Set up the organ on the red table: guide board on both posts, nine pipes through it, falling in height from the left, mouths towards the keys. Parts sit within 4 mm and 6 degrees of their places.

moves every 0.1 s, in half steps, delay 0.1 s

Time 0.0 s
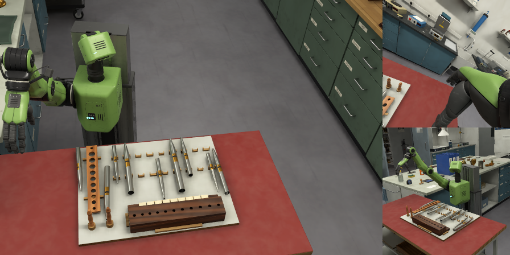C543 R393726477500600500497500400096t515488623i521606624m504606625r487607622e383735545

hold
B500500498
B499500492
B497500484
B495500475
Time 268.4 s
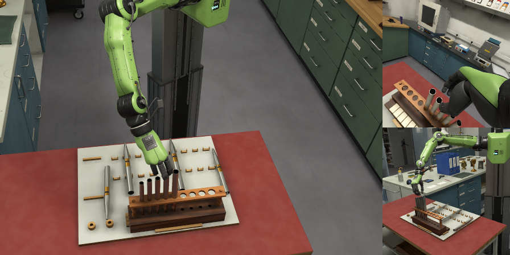C543 R496743466520597509546499411024t515527624i524566625m506567625r490540566e457653538

R554470534496462501500
R547480538497462503500
R542490543497462505500
R539498546500464506500
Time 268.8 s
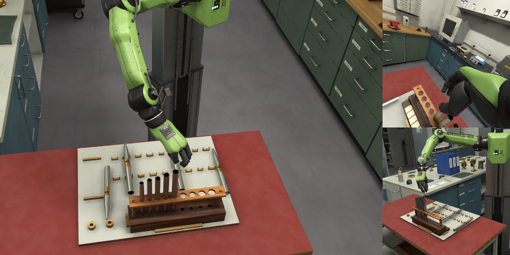C543 R508736473517598511568497427024t515527624i524566625m506567625r490540566e459648538

R536504551500464506500
R534508553501464506500
R531510556501464506500
R529510559501462506500
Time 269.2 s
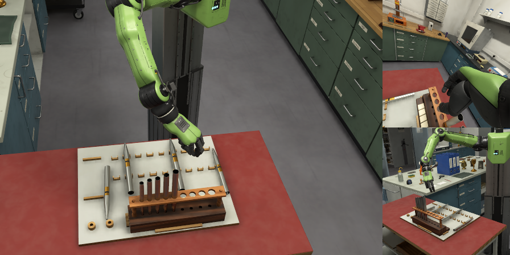C543 R516737483509599514585500447024t515527624i524566625m506567625r490540566e463645537

R530508560501462506500
R529504559503462505500
R529502559503464505500
R528500559503464503500
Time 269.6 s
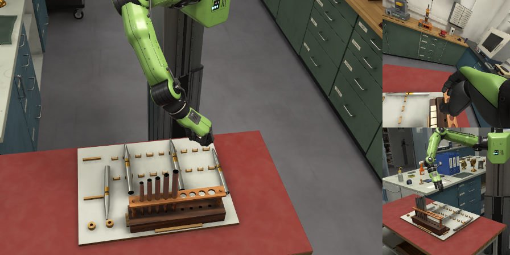C543 R522739495500599516596505473024t515527624i524566625m506567625r490540566e468642536

R523498558502464501500
R519496551502468501500
R515496544500472502500
R511498534500478500500
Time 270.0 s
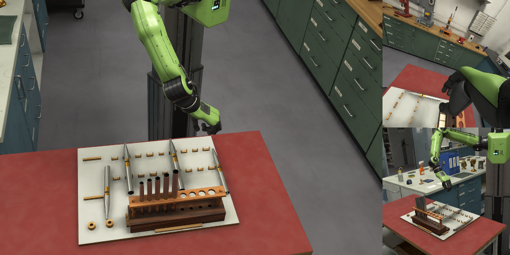C543 R527739507493598517600507498024t515527624i524566625m506567625r490540566e473639536

R507500527502484500500
R503500518502490500500
hold
R500500502
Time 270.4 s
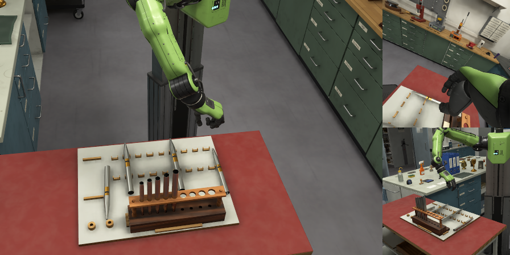C543 R528738513491598516599507511024t515527624i524566625m506567625r490540566e475637536

hold
hold
B500500504
B500500518
B500500536
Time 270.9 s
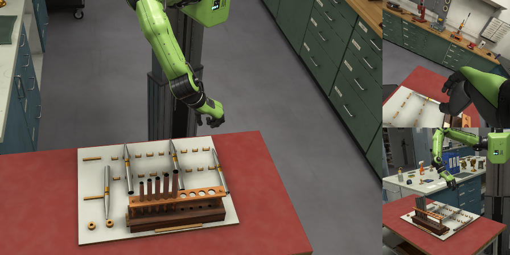C543 R529738513491598516599507512024t515527624i524566625m506567625r490540566e476637536

R504500501500498502500 B500500549
B500500550
B500500540
B500500521
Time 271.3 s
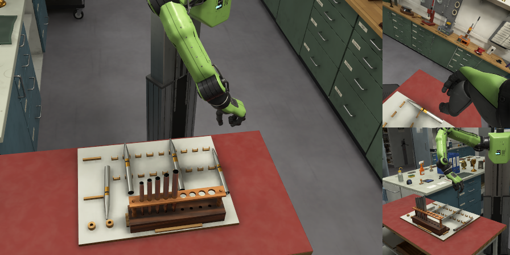C543 R548739516488598515596508526024t515527624i524566625m506567625r490540566e491637531

hold
hold
R496500499
hold
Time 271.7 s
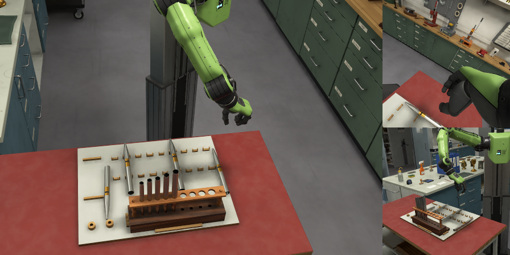C543 R551738517488598514596508528024t515527624i524566625m506567625r490540566e496637530

hold
hold
hold
hold
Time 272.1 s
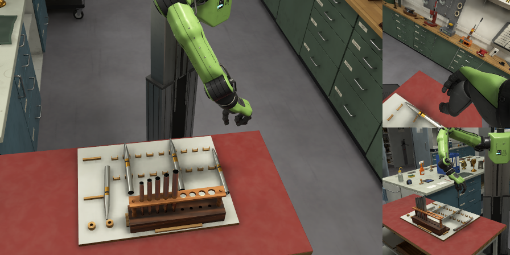C543 R551739517488598515596508528024t515527624i524566625m506567625r490540566e495637530

R498502500
R500508500e500508500
R502518501e500518500
R502528500e500530500
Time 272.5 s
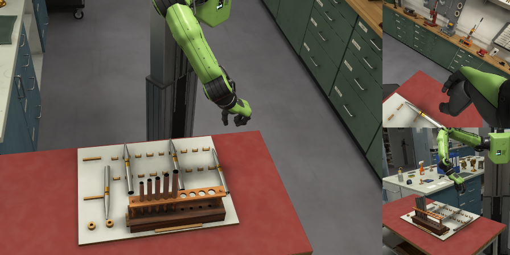C543 R550740517488598515596508528024t515527624i524566625m506567625r490540566e495638530

R502538500e500538500
R500548500e502544500
R500556500e502548500
R502556500e501548498
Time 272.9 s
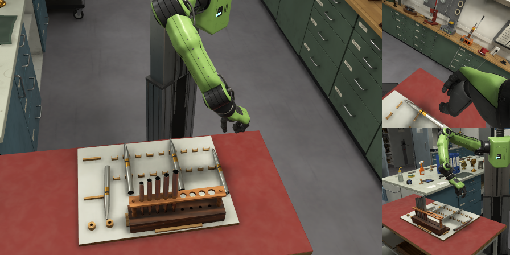C543 R550747517488598514596508528024t515527624i524566625m506567625r490540566e495646530

R502550500e502546500
R502548501e500546500
R502546500e500544500
R502546500e500544500
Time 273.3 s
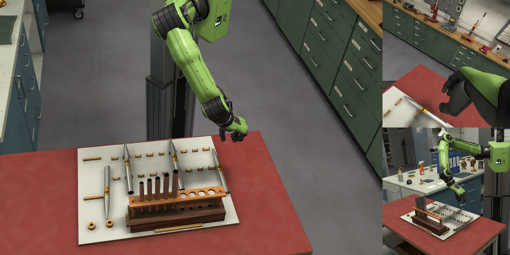C543 R550760517487598514596508528024t515527624i524566625m506567625r490540566e496656530

R504548499e500546500
R504548499e500546500
R502546500e500546500
R502548500e500546500
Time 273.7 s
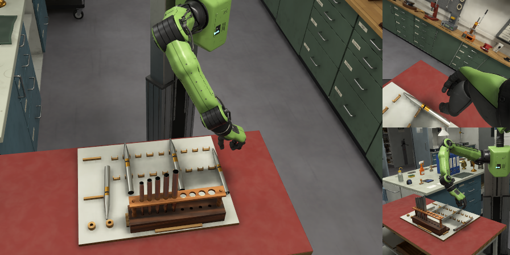C543 R550770517487598514596509528024t515527624i524566625m506567625r490540566e496666530

R502546500e500544500
R502546500e500544500
R504546499e500544500
R502550500e500546500
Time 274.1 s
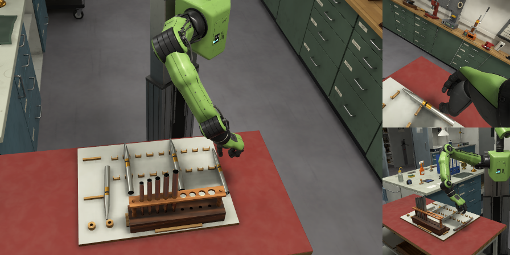C543 R550779517487598514596508528024t515527624i524566625m506567625r490540566e495676530

R502548501e500546500
R502542500e500544500
R502534500e499540502
R502524500e498530500
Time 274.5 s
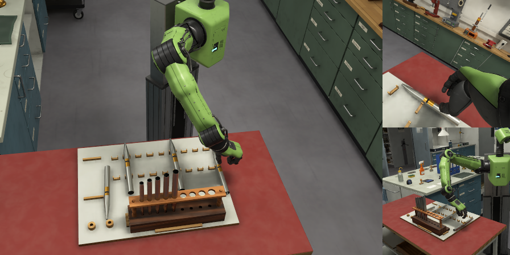C543 R550789517487598514596508528024t515527624i524566625m506567625r490540566e495686530

R502514500e500514500
R500504500
hold
hold
hold
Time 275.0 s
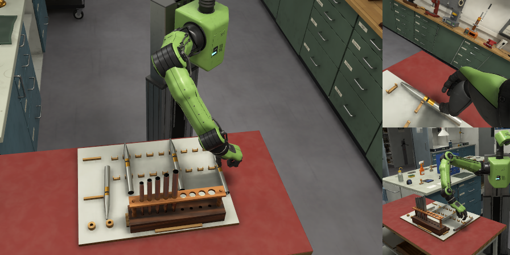C543 R551791517488598515596508528024t515527624i524566625m506567625r490540566e495690530

R500522502492502502500t500498500i500502500m500501500
R503540503486504503500
R501542504487506505500
R500532502489504505500
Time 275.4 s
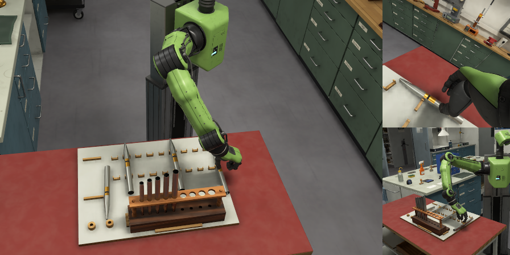C543 R551795517487599510596510526027t515526624i524568625m506568625r490540566e497691530

R500518500492502502500
R500506500
hold
hold
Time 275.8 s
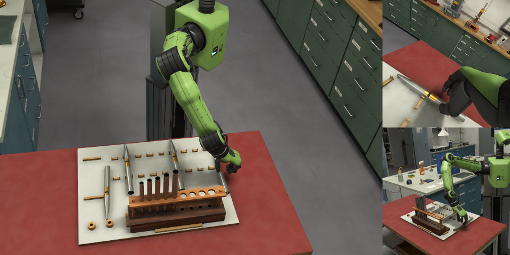C543 R551800517485599505596514524028t515525624i524568625m506568625r490540566e499692529

hold
hold
R500502500
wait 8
R500508500496502501500
R498516500494502501500
R499522502493502504500
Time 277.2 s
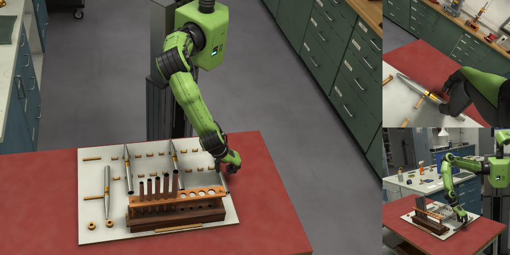C543 R550801517484599504596514523028t515525624i524568625m506568625r490540566e499692529

R499522502491504504500
R500520502491504504500
R499520502493502504500
R499516502495500503500
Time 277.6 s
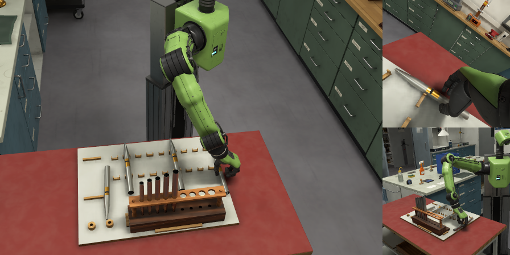C543 R550805517482598499596518520028t515525624i524568625m506568625r490540566e501693528

R500510500497500503500
R502506500
hold
hold
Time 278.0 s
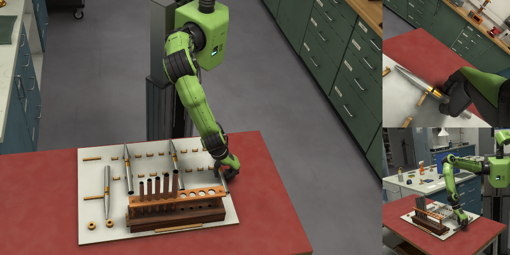C543 R550808517479598496596521519028t515525624i524568625m506568625r490540566e504693528

hold
Rt500503500i500496500m500496500
Rt500504500i500495500m500495500
Ri500495500m500495500
Rt500503501i500495500m500495500
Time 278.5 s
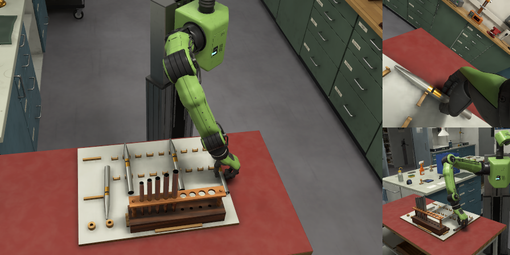C543 R550808517479598496596521519022t515527624i524565625m506565625r490540566e504694528

Rt500503501i500495500m500495500
Rt500499500i500495500m500495500
Rt501506498i499498499m500498499
Rt502517495i498494498m500495497r500500498
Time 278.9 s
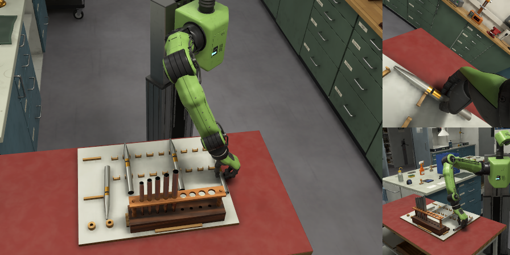C543 R550808517480598496596521519017t515528625i524560626m506560626r490540566e504694528

Rt503526491i498491496m500491495r500500497
Rt503525491i498489496m500489495
Rt503525490i498487495m499488494r500500497
Rt502525491r500500497
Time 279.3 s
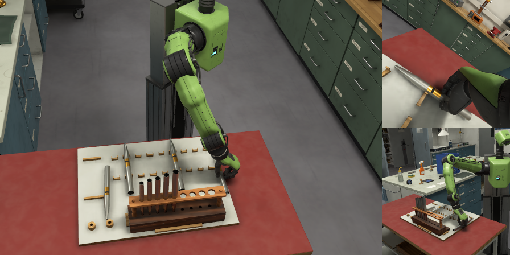C543 R550808517480598496596521519014t515531624i524560625m507560625r490540563e504694528

hold
Rr500501497
hold
hold
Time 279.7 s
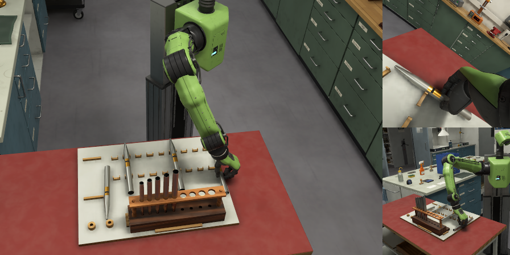C543 R550808517479598496596521519014t515531624i524560625m506560625r490541560e504694528

Rr500501498
Rr500498502
hold
hold
Rr500498502
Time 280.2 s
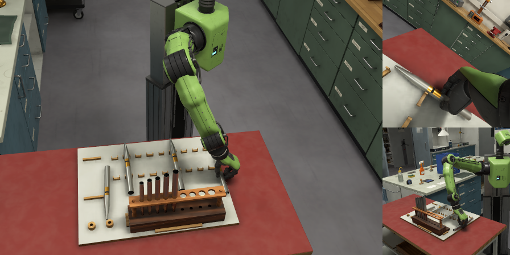C543 R550808517479598496596521519014t515531624i524560625m506560625r490539560e504694528

hold
Rr501498502
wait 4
R500496500
R500490500501498498500
R500482500505494495500
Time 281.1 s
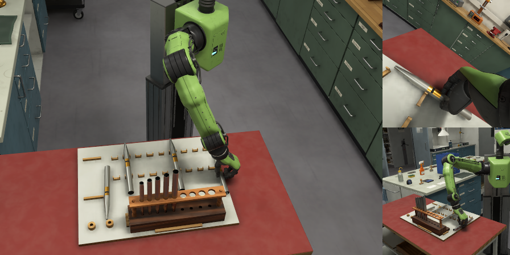C543 R550807517480598496596521519014t515531624i524560625m506560625r491537563e504693528

R500476500509492494500
R501472498509490496500
R501470498509490496500
R502468500509490496500
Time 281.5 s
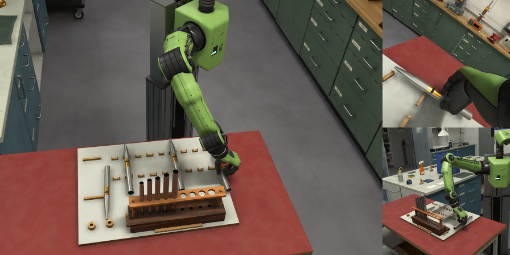C543 R550802517483599500595516526014t515531624i524560625m506560625r491537563e500692529

R502466500512490497500
R502462500512490497500
R501456498514494497500
R500458498514496497500
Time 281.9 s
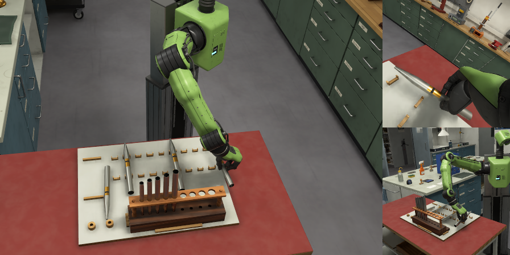C543 R551795517486599507593511534014t515531624i524560625m506560625r491537563e498690530

R498464499512498497500
R498480500
hold
hold
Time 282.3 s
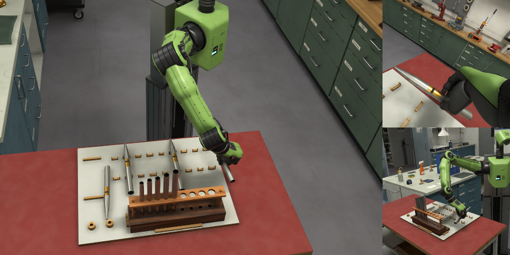C543 R550789516488598513593507536014t515531624i524560625m506560625r491537563e496689530

hold
hold
R500494500
R500482500e500484500
R500464500e500466500
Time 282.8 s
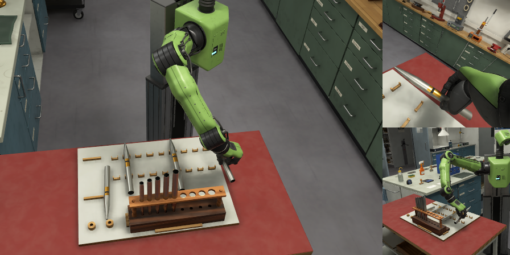C543 R550788516488598514593507536014t515531624i524560625m506560625r491537563e496689530

R500452502e500452500
R499446502e498452500
R500444502e498452500
R500450500e498454500
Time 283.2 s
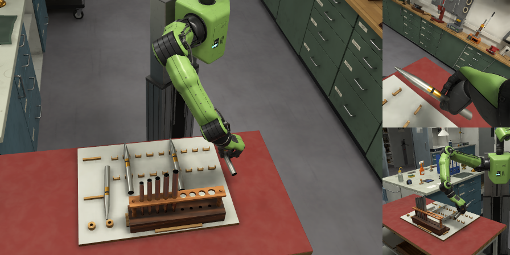C543 R551779516488598514593506536014t515531624i524560625m506560625r491537563e496680531

R498464500e501460498
R499482502
hold
R500500500
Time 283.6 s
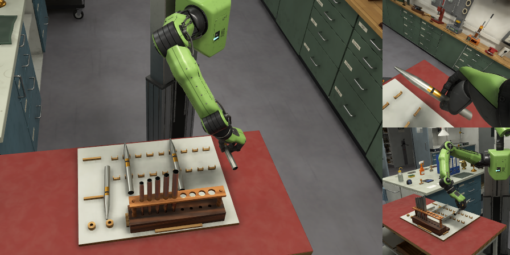C543 R550771517488598514593507536014t515531624i524560625m506560625r491537563e496672530

hold
hold
hold
B500500494
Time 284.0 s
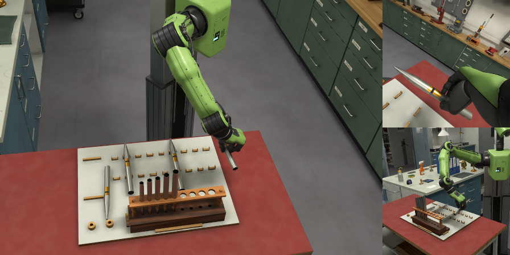C543 R550772516488598514593507536014t515531624i524560625m506560625r491537563e496672530

B500500481
B500500464
B500500449
R496500499 B500500438
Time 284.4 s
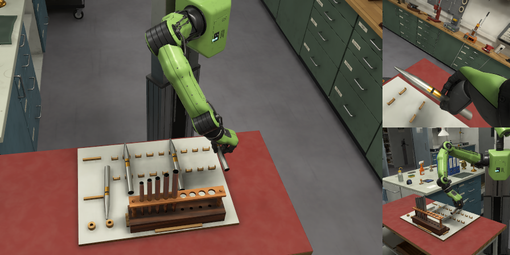C543 R541771515489598515595507529014t515531624i524560625m506560625r491537563e490672532

B500500431
B500500428
R500498502 B500500429
B500500435
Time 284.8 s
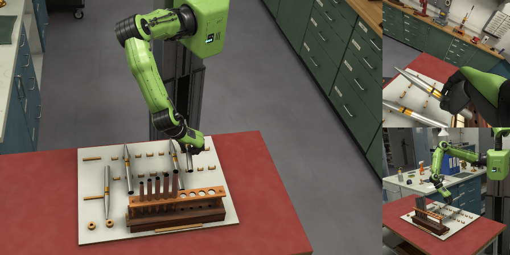C543 R512772513492598517599507509014t515531624i524560625m506560625r491537563e467672540

B500500444
B500500456
B500500471
B500500488
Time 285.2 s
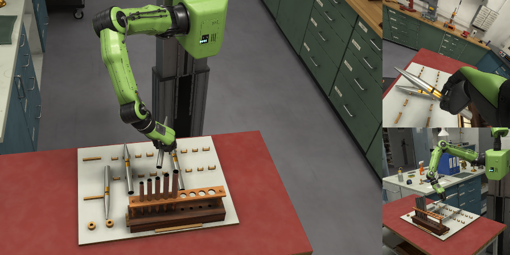C543 R491772516495598517600506493014t515531624i524560625m506560625r491537563e449672550

R504498501
hold
hold
hold
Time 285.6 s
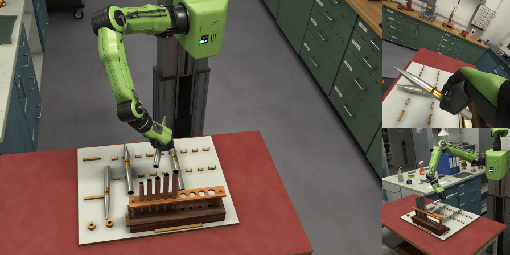C543 R490771516495598518599507493014t515531624i524560625m506560625r491537563e447672552

hold
R499498496493500496500
R498498490485498491500
R497498486476498488500
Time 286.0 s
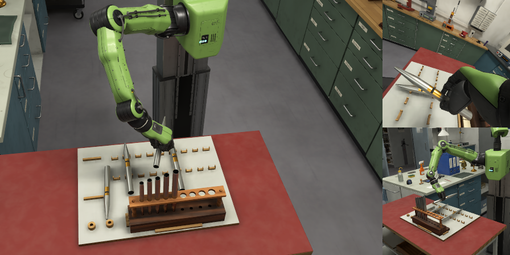C543 R490771515497599514600504493014t515531624i524560625m506560625r491537563e446672552

R496498483471500485500
R497496482467500484500
R499496482467500484500
R502496483465502484500
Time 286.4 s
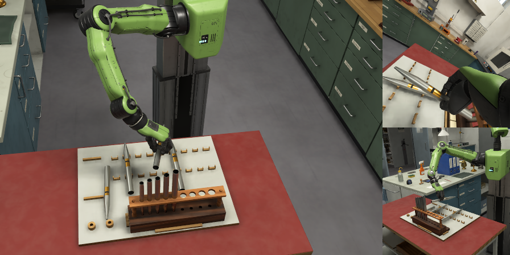C543 R490771511506600496600494493014t515531624i524560625m506560625r491537563e436676558

R502494483465502484500
R502494483465502486500
R501492481464504489500
R501492481464506489500
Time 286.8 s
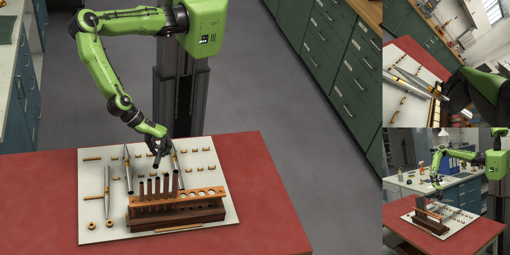C543 R490770506517593467598480496014t515531624i524560625m506560625r491537563e425684565

R501492481463506491500
R501490481463506493500
R503488481464508495500
R503488481464510495500
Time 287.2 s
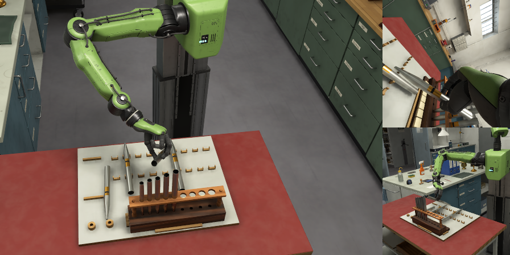C543 R490767501520580443596474497014t515531624i524560625m506560625r491537563e416696573

R504486483464510497500
R506484484464512497500
R509482485463512499500
R511480487463514499500
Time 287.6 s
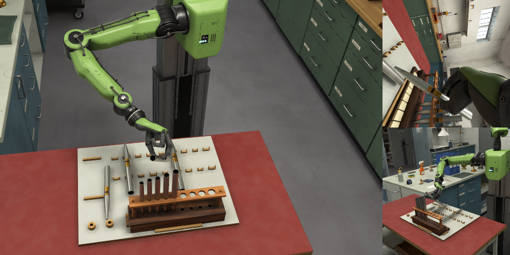C543 R491763496516561422596471497014t515531624i524560625m506560625r491537563e411713580

R515478488465516501500
R520474489467518500500
R524470488467518500500
R528462489467520500500
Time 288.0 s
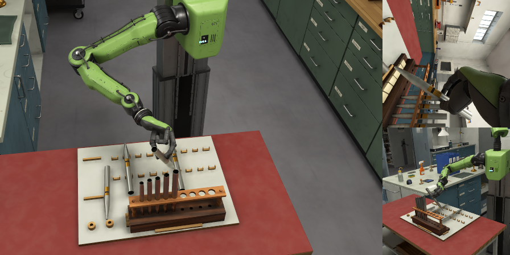C543 R493758493507542410595470493014t515531624i524560625m506560625r491537563e413734587

R532460488469522502500
R531458486472522505500
R533456483475520506500
R534458479480520509500
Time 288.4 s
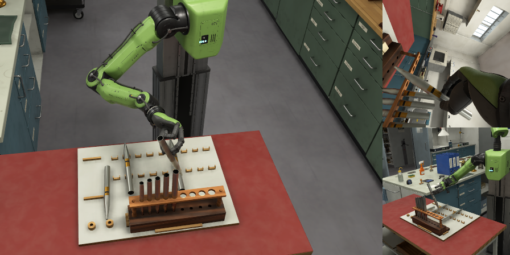C543 R499748490490519402594470484014t515531624i524560625m506560625r491537563e427759589

R533460475484520510500
R534466471489520515500
R533472467495518520500
R534480464498514523500
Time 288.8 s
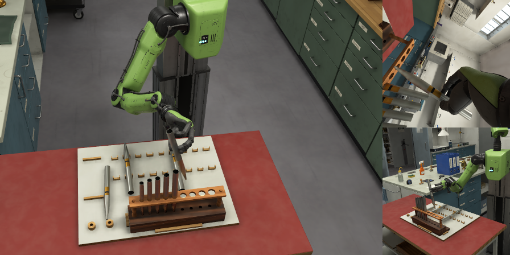C543 R506740484474508404593476473014t515531624i524560625m506560625r491537563e451776585

R533490460500510525500
R529500460503508526500
R523506461504506524500
R514512467504504517500
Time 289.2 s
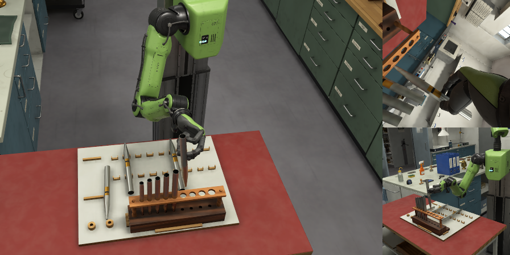C543 R511738476466503406594491466014t515531624i524560625m506560625r491537563e472779578

R508514475502502510500
R502510485501500504500
R500504494500500502500
R500502500
